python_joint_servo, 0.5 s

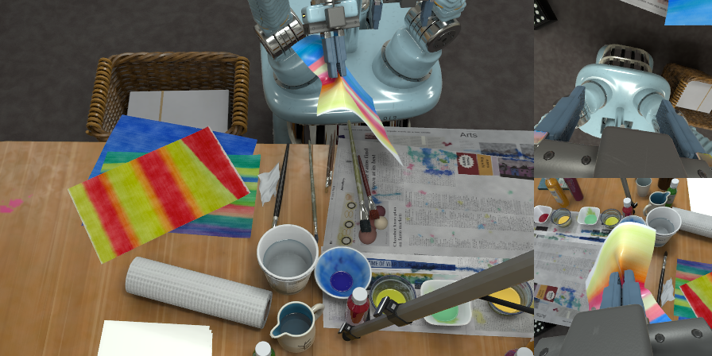R joints -24 17 22 48 -44 85 15, 538 -124 321, 72 9 -69, 18 -98 6, 6. L joints -63 11 -13 70 -11 114 46, 310 42 210, 0 0 -100, 0 -100 0, 94. Torso joints 243. Camera 1422 -269 1346, -54 0 -84, 5 100 -3
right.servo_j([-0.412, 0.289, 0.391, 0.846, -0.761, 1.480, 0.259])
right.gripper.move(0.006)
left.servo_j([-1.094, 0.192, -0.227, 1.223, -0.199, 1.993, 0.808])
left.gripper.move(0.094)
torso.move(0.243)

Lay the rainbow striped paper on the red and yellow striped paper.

right.servo_j([-0.137, 0.127, 0.334, 0.931, -0.572, 1.380, -0.212])
right.gripper.move(0.005)
